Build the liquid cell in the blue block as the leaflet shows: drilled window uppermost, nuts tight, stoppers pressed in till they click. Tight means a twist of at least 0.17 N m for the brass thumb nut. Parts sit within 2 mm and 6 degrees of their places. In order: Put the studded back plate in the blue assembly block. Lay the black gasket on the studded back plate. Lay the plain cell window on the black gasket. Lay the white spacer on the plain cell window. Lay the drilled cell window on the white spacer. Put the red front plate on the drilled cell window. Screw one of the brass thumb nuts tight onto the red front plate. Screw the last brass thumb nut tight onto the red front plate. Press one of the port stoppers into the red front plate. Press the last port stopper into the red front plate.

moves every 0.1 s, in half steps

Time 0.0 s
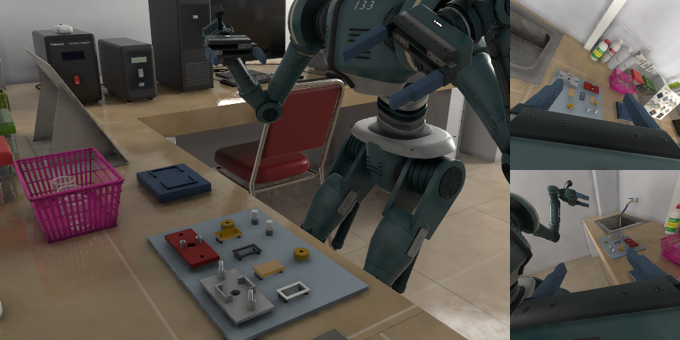C520 R491536538534520408406496465110e508584619 L537526416413544478459460582110e618568441

hold
B501498501
B502492505
B504484509
B505477512
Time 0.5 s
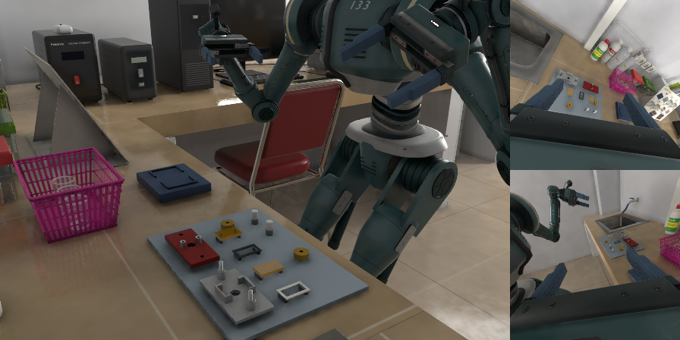C520 R488536540536520409407496463110e505584621 L537526419413544476457460581110e617568445

B507472515
B508469517
B508470516
B507473515
B505478513
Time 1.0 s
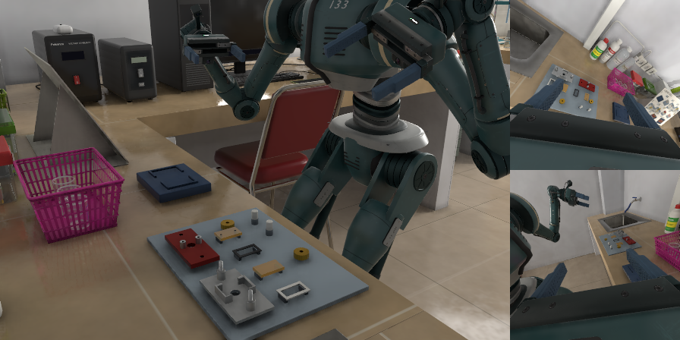C520 R477536547541520411410497457110e490584628 L534526429415544471452460578110e612568459

B503484509
B502492504
hold
hold
hold
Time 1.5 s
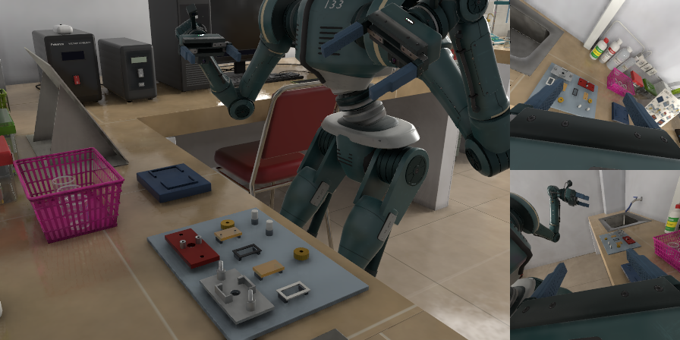C520 R476536548542520412410496456110e485584630 L533526431415544470452460578110e611568463

hold
hold
hold
R500502500 L500502500
R500512500e500512500 L500512500e500512500
R500528500e499528499 L500528500e500528500
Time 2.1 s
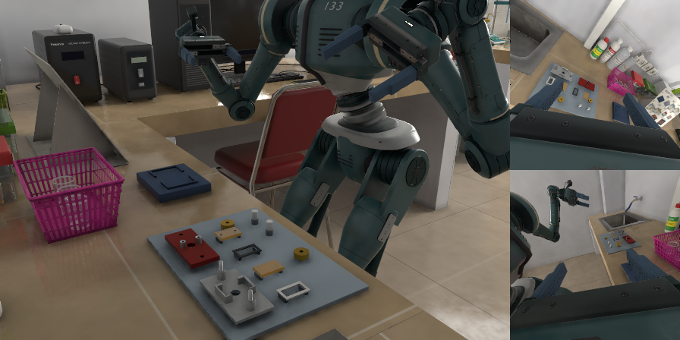C520 R476539548542520412410496456110e486585630 L533529431415544470452460578110e611569464

R500540500e500540500 L500540500e500540500
R500542500e501542501 L500542500e500542500
R500538500e497540500 L500538500e500538497
R500524500e496528498 L500524500e500526497
hold
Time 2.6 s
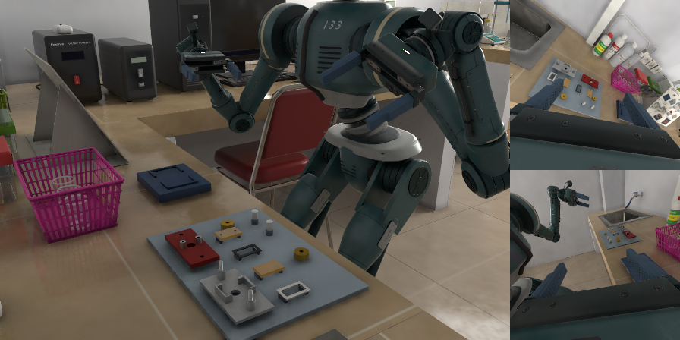C520 R476548548542520412410497456110e485596630 L533538431415544470452460578110e611579463

hold
hold
hold
L500502500
R497502506 L496504496500500497494
R490500515 L484508483500500489500
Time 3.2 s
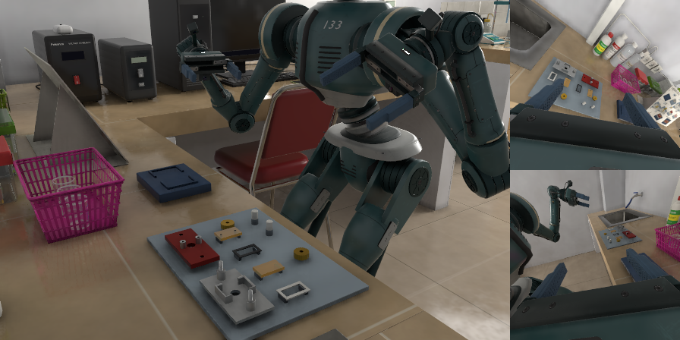C520 R475548549542520412410496456110e486595631 L533538430416544470451460578105e611579463

R485500525 L468512467499500482488
R484500526 L456522453499502476500
R487500521 L448534445497502473486
L444544440494502476500
L445554439491502479487
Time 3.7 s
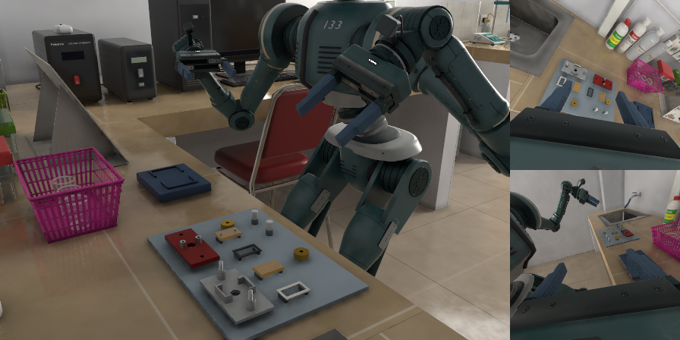C520 R472548554542520412410496456110e486595634 L520545417427561470445473579081e613562452

R500500500 L446560440489502483500
L448564442488502487489
L451568445486504491500e468506489
L452574449485504495490
L452576452484502498500
